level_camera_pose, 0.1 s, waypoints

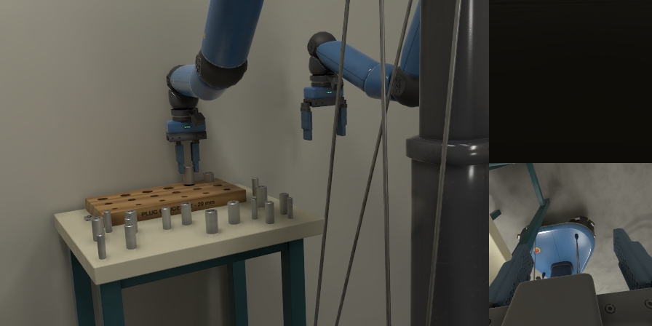R 200 218 1480, 0 100 0, 90 0 44, 94. L -158 282 1429, 0 100 0, 96 0 29, 27. Base. Camera 358, -1 19 98, 100 5 0
R550554620500600500590500544094 L460570607500600500596500529027 B500500500

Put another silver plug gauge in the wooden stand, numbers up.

L460576608500600500596500529000
